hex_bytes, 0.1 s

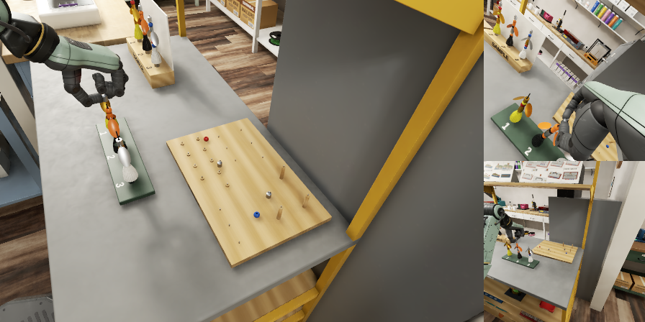R -269 395 549, 5 100 3, 77 -6 63, 0, tips 22 42 128, 25 67 130, 8 54 76, -13 52 67. Base. Camera 570, 4 72 70, 100 -6 0

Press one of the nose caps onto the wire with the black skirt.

7FF7FD81B7E17FC801FFF8008008008017F37F9800800800800800800800800800
